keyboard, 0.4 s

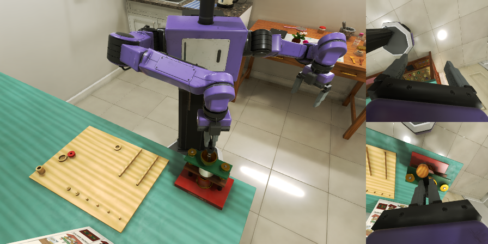R 100 520 452, 0 100 0, 100 0 1, 13. L 510 502 685, 0 100 0, 50 0 -87, 94. Base. Camera 1553, 1 69 72, 100 -2 0

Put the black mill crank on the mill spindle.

R> f9 x13
